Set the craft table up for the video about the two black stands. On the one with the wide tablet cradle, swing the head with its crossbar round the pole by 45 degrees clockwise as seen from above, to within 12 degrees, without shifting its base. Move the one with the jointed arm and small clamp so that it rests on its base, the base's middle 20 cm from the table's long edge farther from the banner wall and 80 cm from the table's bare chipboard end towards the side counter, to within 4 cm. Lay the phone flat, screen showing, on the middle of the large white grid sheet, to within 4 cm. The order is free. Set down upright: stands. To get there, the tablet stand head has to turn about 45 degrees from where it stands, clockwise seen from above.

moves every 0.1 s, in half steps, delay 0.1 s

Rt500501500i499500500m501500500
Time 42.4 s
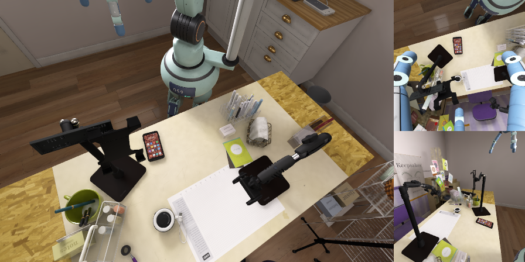C560 R462560361501600501597500474142t500418647i571541647m429541647e498522436

R494506490498504499500t500512500i490494500m510494500
R486512475499512497500
R477522457497520496500t500510499i491495499m509495499
R468532441494526495500t500507499i492495499m508495499
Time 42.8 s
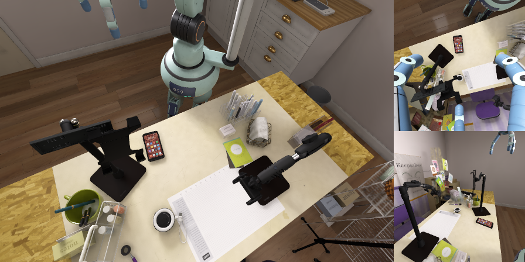C560 R459562356502600499594498466124t500430647i560535647m440535647e496522431

R463534432495532493500t500506500i496498500m504498500
R463536429495534493500i499500500m501500500
R461538428492534494500t500504502i487493501m513493501
R461538428492534494500t500501500i498499500m502499500
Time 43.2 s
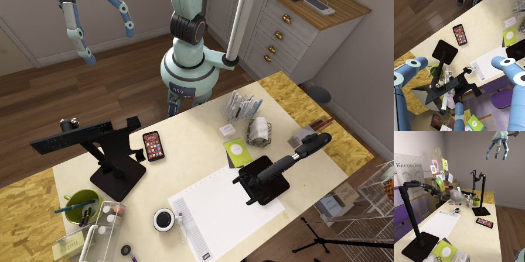C560 R450570340507600494582491444111t500436647i554532647m446532647e489525418

R463536429495532493500t500502500i494496500m506496500
R461538428493532492500t500500499i505502499m495502499
R458538424492532494500
R457538422494530495500
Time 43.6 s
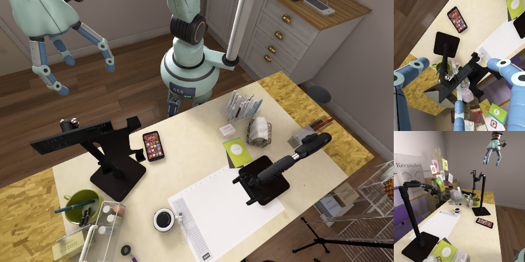C560 R442579324510599488565484426107t500438647i553530647m447530647e480532405

R458536420494528495500
R460534421495522497500
R466526435496516498500
R476518456496510498500
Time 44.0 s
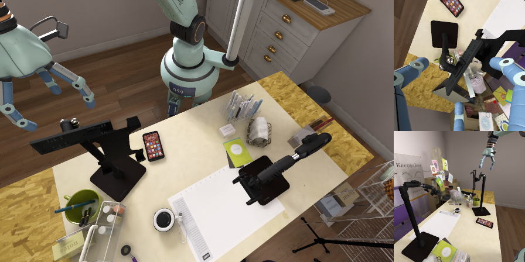C560 R433586307510598484551481416110t500437647i555531646m445531646e470544391

R488510476496506498500
R496504491
hold
hold
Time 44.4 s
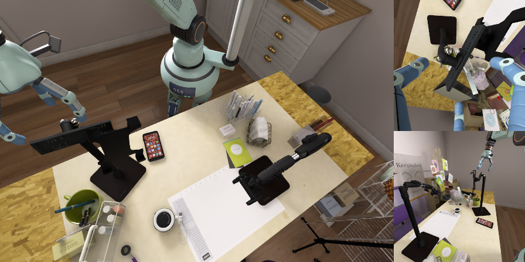C560 R431587304511598482549479415110t500437647i555531646m445531646e468547388

R502504501
R503520504
R503538506
R503548504
R503552499
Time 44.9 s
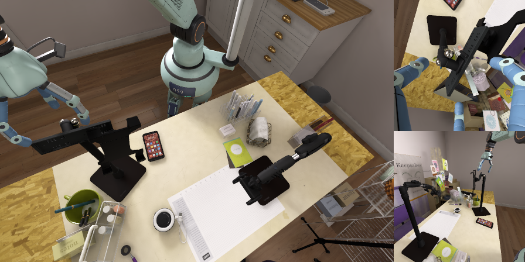C560 R432593305511598482549479415110t500437647i555531646m445531646e470544390

R504546497
R502536496
R501520498
hold
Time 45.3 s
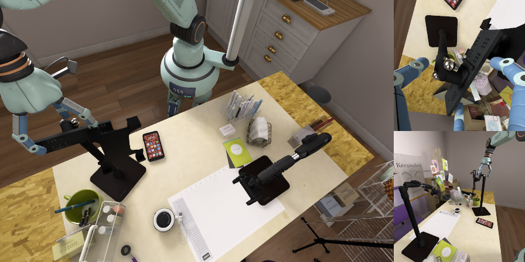C560 R432602304511598482549479415110t500437647i555531646m445531646e470544390

R500500500
hold
Rt500507500i495497500m505497500
hold
Ri495497500m505497500
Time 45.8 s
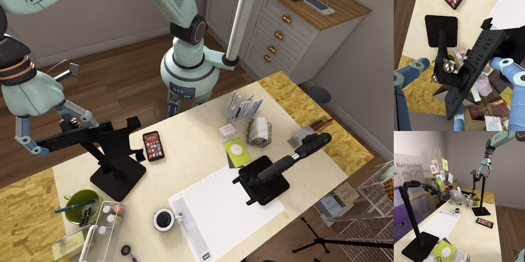C560 R432603304511598482549479415101t500442647i551529646m449529646e471544390

Rt500501500i495497500m505497500
Ri495497500m505497500
Rt500501500i495498500m505498500
Rt500503500i495498500m505498500
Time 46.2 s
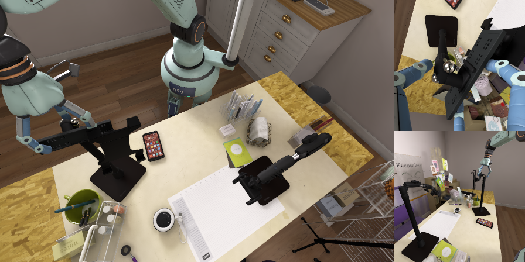C560 R432603304511598482549479415092t500444647i546526646m454526646e471544390

Rt500504500i495498500m505498500
Rt500504500i495497500m505497500
Rt500504500i496497500m504497500
Rt500505500i496497500m504497500
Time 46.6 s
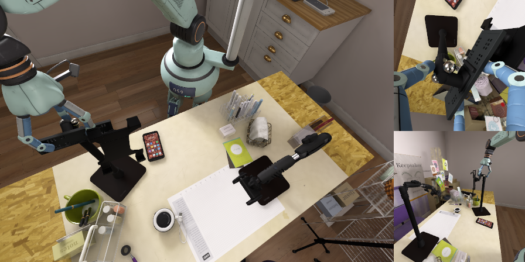C560 R432603304511598482549479415081t500448647i541523646m460523646e471544390

Rt500499500i496497500m504497500
Rt500499500i496498500m504498500
Ri496498500m504498500
Ri496498500m504498500
R500500500i496497500m504498500
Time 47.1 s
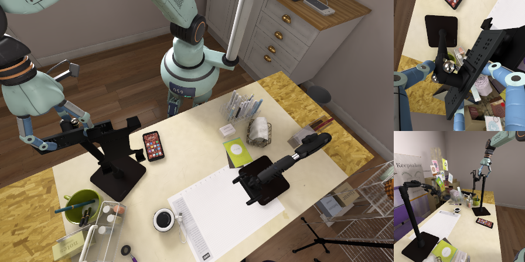C560 R432603304511598482549479415075t500447647i536521646m464521646e471544390

Ri496497500m504497500
Ri500499500m504497500
Ri501500500m504497500
Rm504497500
Rt500507499i491494498m508495498
R500500500500502500500t500521497i475485491m522486491
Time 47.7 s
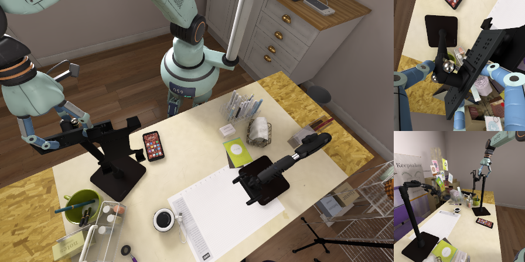C560 R432603304511598482549479415071t500447647i535521647m469519647e471544390

Rt500533492i463478481m534479481
Rt500535491i466478480m532479480
R499498502t500539489i473478482m527479482
R500496500t500539489i482479487m520479486
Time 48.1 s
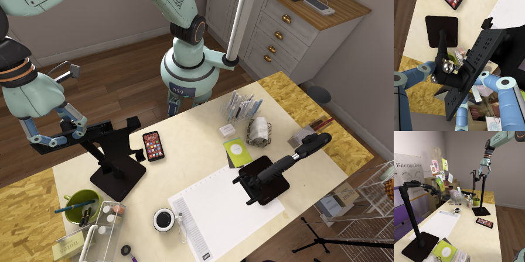C560 R432603304510598484548481414044t500450646i510517640m489516640e471544390

R501496498i487480488m516479487
R501496498495498497500i488480489
hold
Ri489479488m514478487
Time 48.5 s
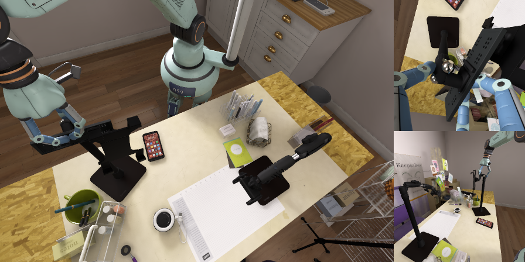C560 R433603304509598484548482414041t500449646i508515640m491514640e471545389

hold
Ri489478488m513477487
R501496498
hold
hold
Ri490478488m513476487
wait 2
Ri491478489m512476487
R501502498
R500508496
R498514495
R499520493i492478490m511476488
R500524491
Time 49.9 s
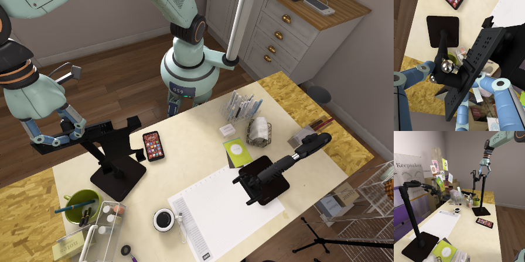C560 R433603304508598484548482414040t500448646i508514640m491514640e471545389

R498528490i485482486m517482486
R497530489496502495500
R495528488496508495500
R494528486494514495500
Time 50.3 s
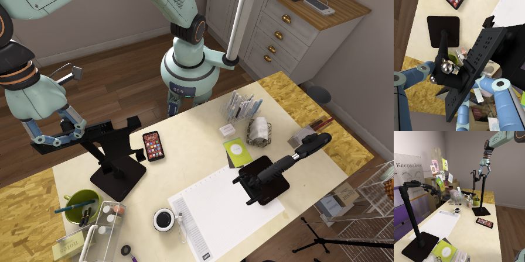C560 R432604304507598484546483413040t500450645i507514640m494515639e471545388

R492528485494522495500
R491528486492528494500
R489528486492534494500
R488528485492536494500m510480489
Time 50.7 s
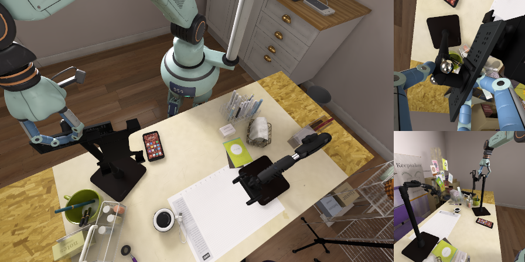C560 R431604303504599483530483406040t500450645i509514640m497517638e471545389

R487528486492536494500
R487528486491536495500
R484528487491536495500
R484528487491538495500
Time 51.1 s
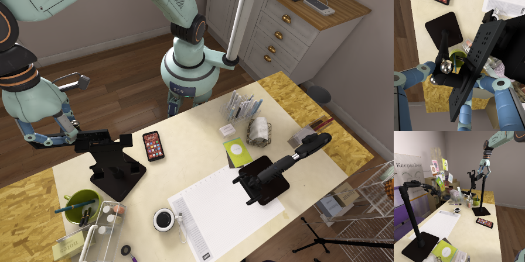C560 R429604303499599483507483402040t500450645i509514640m498517638e472545389

R483528489490538497500
R483530489490536497500
R482530491490536497500
R482530491489534499500
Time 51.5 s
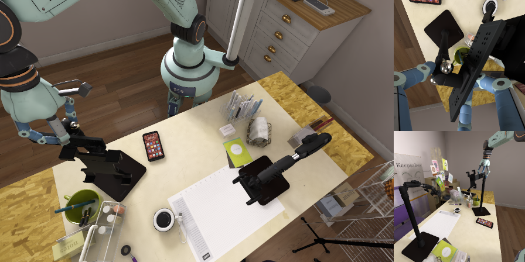C560 R427604303496599484482483403040t500450645i509514640m498517638e472545389

R484530492489530499500
R485530490491522500500
R487530491491516500500
hold
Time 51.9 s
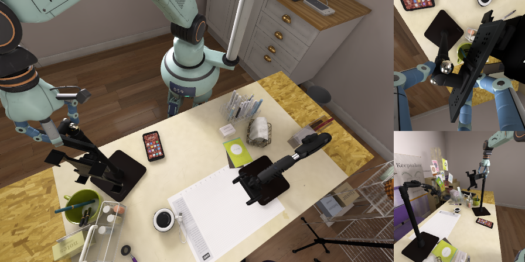C560 R426604303493599485466483408040t500450645i509514640m498517638e472545389

hold
R490526493492500503500t500530494i487489491m510487492
R494522495492496503500t500510499i496495497m503495498
R495518497490494502500t500499500i501500500m499500500
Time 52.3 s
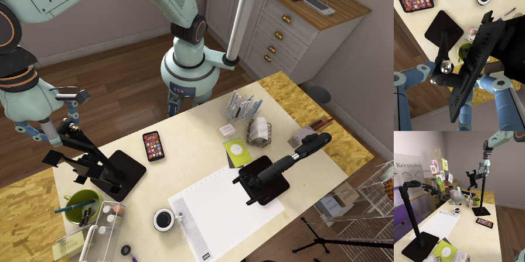C560 R426604303493599484466483407040t500450645i509515640m498517638e472544389

R496514498493494501500t500497500i503500500m498501500
R499508502495492502500t500496500i504501500m496502500
R503500504495492502500t500485500i531514505m467513506
R503496504497494501500t500471499i550524504m449522506
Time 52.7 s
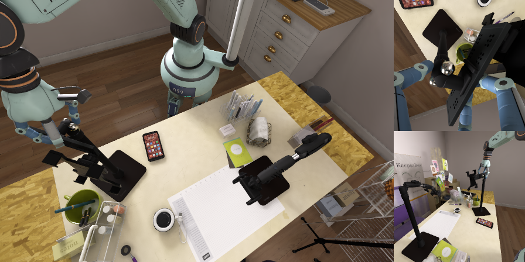C560 R426605303494598481471480406048t500445645i512517640m494519638e473542391

R503492504498496499500t500483501i546518503m452516505
R501476503t500496501i523507501m473505502
R501454503t500509501i504499500m491497500
R503434506t500510501i497497501m499497501
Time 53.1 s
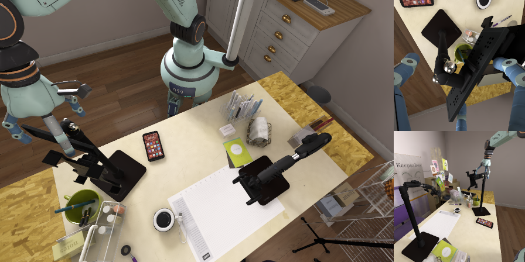C560 R427601304495598480474479406123t500425646i559535646m444535646e473542392

R512428515t500508500
R533450542497504496500i499499500m500499500
R553476568495506493500
R563488582495506493500
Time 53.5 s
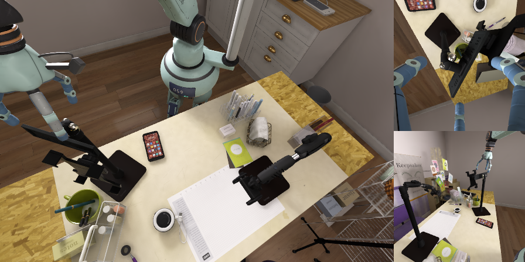C560 R432589310496598478471478407114t500435647i556533647m444533647e479534402

R564494585495506493500
R564500585496508491500
R563506582496508491500
R562524577494508490500
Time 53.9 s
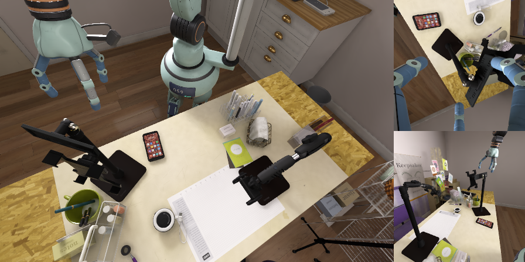C560 R446587328500596474465475410113t500435647i556533646m444532646e491524423

R554548566495508488500
R539576547495508488500
R522594523494508490500
R513602509494508490500
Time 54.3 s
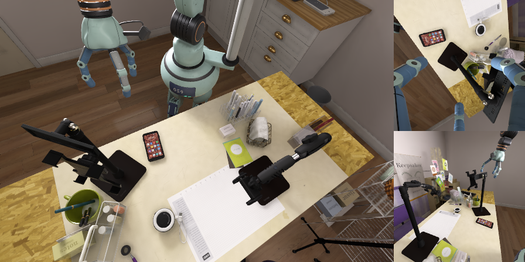C560 R457600341505595468458473414113t500435647i556533646m444532646e498522434

R508606502496508491500
R507606499496508491500
R507608499494508490500
R506606501493508492500
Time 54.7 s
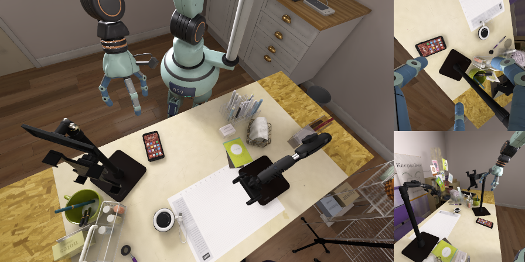C560 R459623341510593464450473418113t500435647i556533646m444532646e493523427

R506606501493506492500
R507604499493506492500
R507606499493508492500
R506604501493508492500
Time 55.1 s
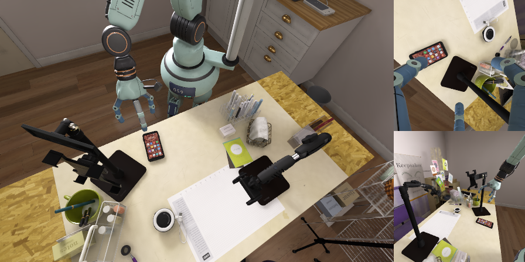C560 R461646341514590458444472422113t500435647i556533646m444532646e485527414

R506604501493508492500
R505602498493508492500
R505604498493508492500
R506602501495508493500
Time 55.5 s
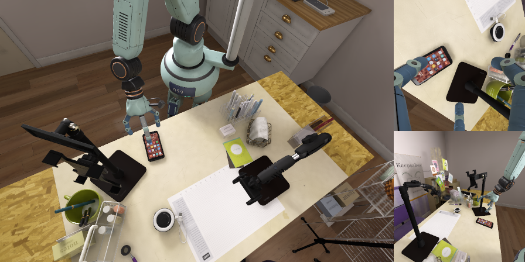C560 R462670341517587453438473427113t500435647i556533646m444532646e473538398

R504592500494506495500
R505572498494504495500
R503548499495504497500
R500522500
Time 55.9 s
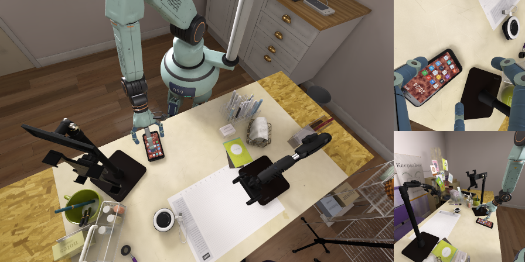C560 R464688341519584449433473431113t500435647i556533646m444532646e465550386

R500506500
hold
hold
R501522503t500496500i504502500m496502500
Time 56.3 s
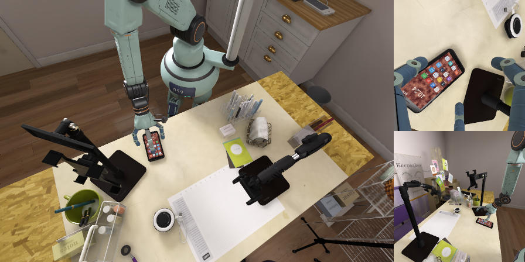C560 R464690341518584448433472431113t500435647i556533646m444532646e464551385

R503544508
R501552507
R501548503
R501540503
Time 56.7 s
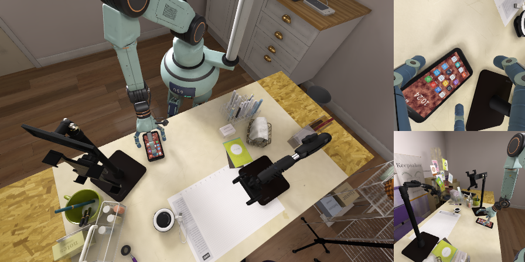C560 R464700342518584449433472431121t500431647i559534646m441534646e460560379

R500530500
R500516500
hold
hold
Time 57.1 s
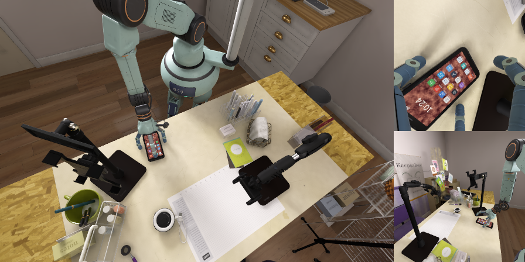C560 R464702343519584449432474431121t500433646i559535646m441536646e459563378

Rt500498500
Rt500507500m508493500
Rt500521501m518487502
hold
Rt500516501m510492501
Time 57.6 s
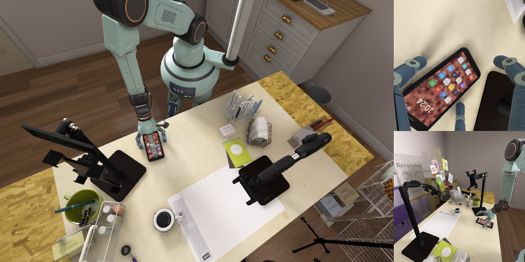C560 R464703343519584450432474431106t500443647i559535646m452529647e459563378

Rt500501500m499499500
Rt500502500m499498500
Rt500503500m501498500
Rm502498500
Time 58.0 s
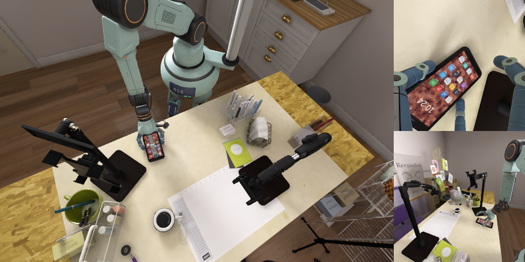C560 R464703343519584449433473431101t500448647i559535646m454529647e459563378

Rt500504500m503499500
Rm504499500
Rm504499500
Rt501503499m503500500
Rt501503499m503500500
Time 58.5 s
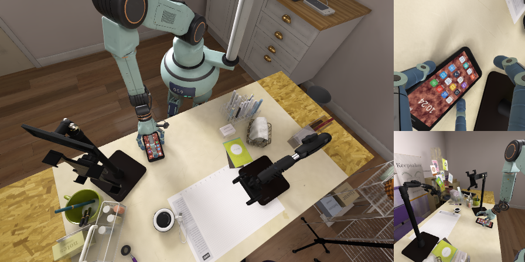C560 R464703343519584449433474431100t500449647i559535646m455530647e458563378

R499502497499500502500t501503499m503501500
R499486497t501502500m502502500
R502470496t501503500m505500500
R510460494t500520496m515486498
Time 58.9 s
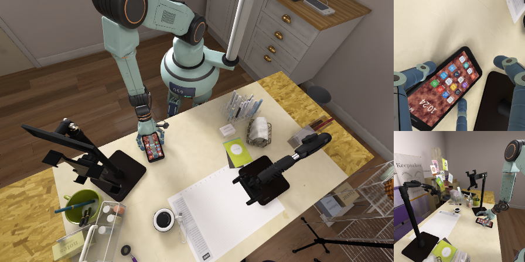C560 R464701342519584449433473431099t500450646i559535646m457533647e460561379

R517458489
R519464485
R517474484
R512486490
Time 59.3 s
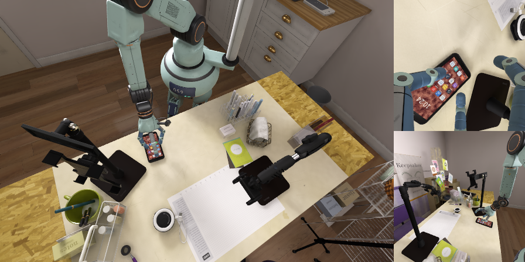C560 R468693340518584449433473431074t500469642i559535646m471519645e466554382

hold
hold
hold
Rt500475504m481508501
Rt500476503m480509502
